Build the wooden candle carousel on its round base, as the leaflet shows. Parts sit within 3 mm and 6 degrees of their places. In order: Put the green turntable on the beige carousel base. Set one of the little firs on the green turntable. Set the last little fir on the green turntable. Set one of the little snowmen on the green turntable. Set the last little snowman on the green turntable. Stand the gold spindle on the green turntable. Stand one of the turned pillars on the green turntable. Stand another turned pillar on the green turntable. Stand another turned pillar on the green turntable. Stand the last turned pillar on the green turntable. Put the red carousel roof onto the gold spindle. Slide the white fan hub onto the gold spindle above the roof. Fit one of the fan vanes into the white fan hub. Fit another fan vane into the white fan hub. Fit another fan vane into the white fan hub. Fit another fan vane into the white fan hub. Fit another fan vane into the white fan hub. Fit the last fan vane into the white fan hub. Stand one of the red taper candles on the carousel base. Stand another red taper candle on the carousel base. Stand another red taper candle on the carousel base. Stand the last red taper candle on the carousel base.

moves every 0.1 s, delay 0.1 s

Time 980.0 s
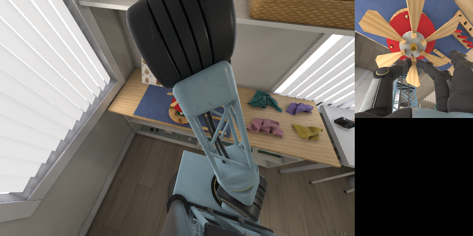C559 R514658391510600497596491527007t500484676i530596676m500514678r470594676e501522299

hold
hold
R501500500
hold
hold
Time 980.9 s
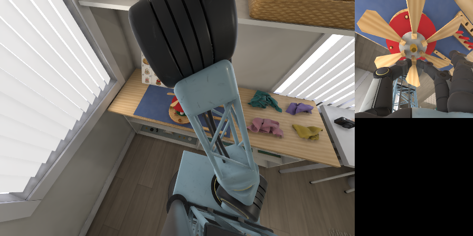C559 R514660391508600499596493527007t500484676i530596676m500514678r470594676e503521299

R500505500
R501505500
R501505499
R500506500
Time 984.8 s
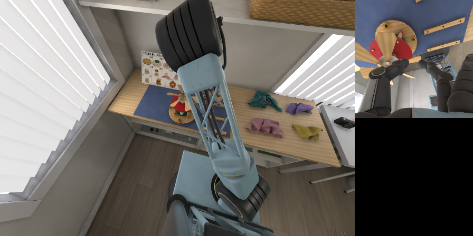C559 R545655400485596476572494431023t500476676i530624658m500522678r470624657e510534325

R547511510494540509500
R546514509495540510500
R546517509497540510500e536513528
R546519507499540510500e535512523
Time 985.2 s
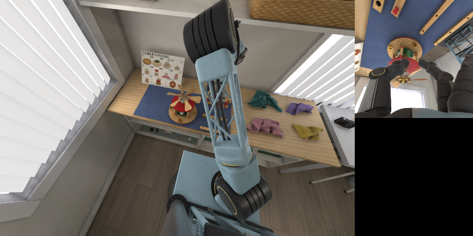C559 R564661405459590486520494402023t500476676i530623658m500522678r470624657e525541340

R545521506501541510500e535509518
R544522505503541510500e535506514
R543523504504540509500e533505511
R542525503505540508500e530505509
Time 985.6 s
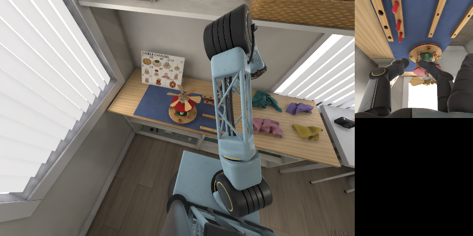C559 R583670409447583518461495408023t500476676i530623658m500522678r470624657e540545347

R541526503506540508500e527506508
R540528503507539507500e523508509
R537531502508537505500e518511510
R532535502508534503500e514515512
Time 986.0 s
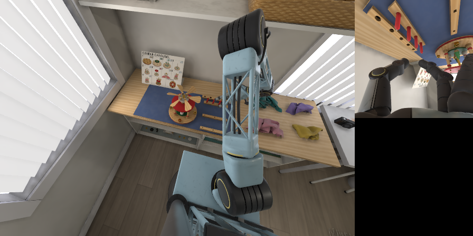C559 R600682411458574554417494444023t500476676i530623658m500522678r470624657e551549352

R525538501506526501500e509522516
R517540500504518500500e506527518
R507537500502510500500e504527517
R501531499e502524514
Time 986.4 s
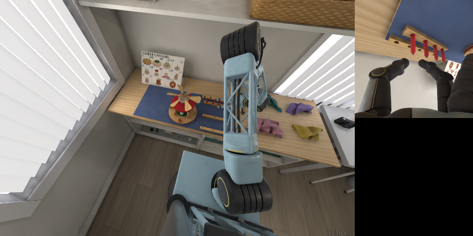C559 R609698412475569568405495470023t500476676i530623658m500522678r470624657e556560359

R499522499
R498515499
R498506499500500499500
hold
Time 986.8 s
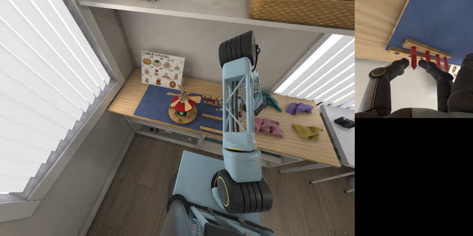C559 R609705412475569568405495470023t500476676i530623658m500522678r470624657e556565362

R500500500
hold
Rt500502500m500498500
R499500500t500505500m500494500
Rt500505500
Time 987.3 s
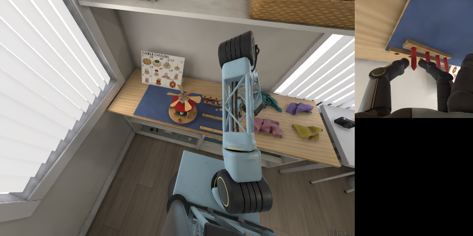C559 R609705412476569568405496470020t500477676i530623658m500520678r470624657e556565362

R499501500t500505500m500494500
Rt500505500m500494500
R500500500t500505500m500494500
Rt500503499i500501499m500495498r500499501
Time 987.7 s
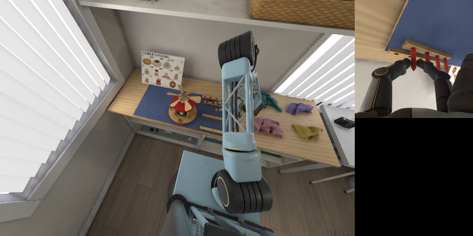C559 R609705412476569568405496470010t500482676i530623658m500515679r470624657e556565362

Rt500507497i500498502m500488494r500496504
R500499500t500511495i500494505m500482491r500493506
R500492500i500491507r500492506
R500486499500499500500t500512495i500491507m500482492r500492506e496489495
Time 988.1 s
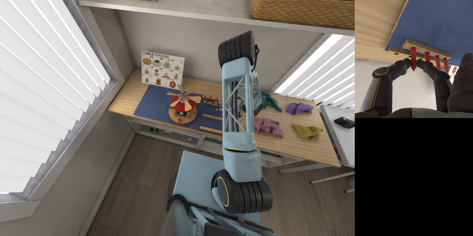C559 R609704412476569568405496470008t500483676i530616665m500514678r470618662e556564361

R498485495500495500500i500494504r500492506
R495488489500489500500i500498502r500492505
R492490478500480500500r500492505e512497498
R488490468500471500500i500501499r500492505e516502500
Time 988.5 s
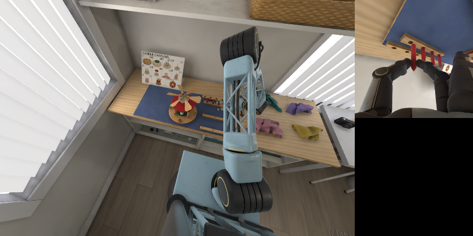C559 R607698407465569563411496455008t500483676i530608670m500514678r470608669e558561359

R484491462500464501500i500499501r500492505e517505502
R482492459500460501500i500496502r500492505e514507504
R481492458500459501500r500492504e508508504
R480493459499458501500e500507504
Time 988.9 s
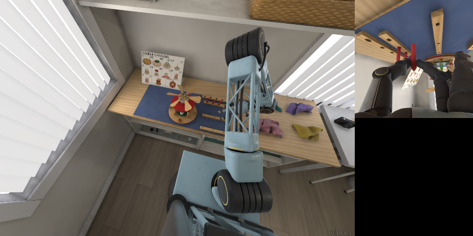C559 R598695389438569536448497415008t500483676i530604672m500514678r470599675e562563360

R478493460499458501500i500496502e492506504
R476494462499457501500i500495502r500498501e484504503
R475495462499457501500e476503502
R474495463499457500500i500495502e468500499
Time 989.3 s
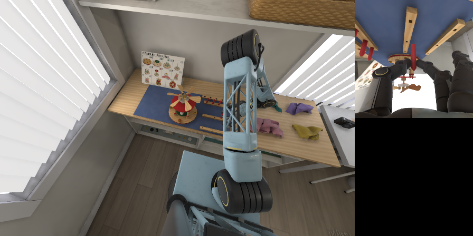C559 R588692371429570493507497400008t500483676i530599674m500514678r470595676e556564361

R473495464499457500500i500495502e461496496
R472495465499457500500e454495493
R470496466499457500500e447494489
R468497467499457500500e446489483
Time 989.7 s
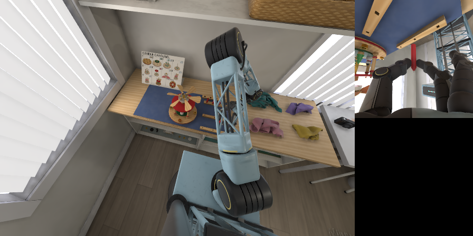C559 R577690355447570452564496423008t500483676i530595676m500514678r470595676e537561357

R467498467499456500500e461474474
R466499469499456500500e479461467
R465499471500456500500e488458465
R463500473500456500500e490462466
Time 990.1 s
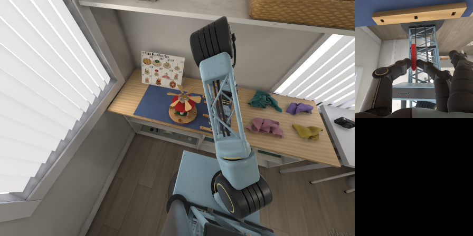C559 R564690341486569429597496477008t500483676i530595676m500514678r470595676e526547345

R462501474500456500500e490468469
R461502476500456500500e489475472
R461502479500456500500e489481476
R460503481500456500500e488487480
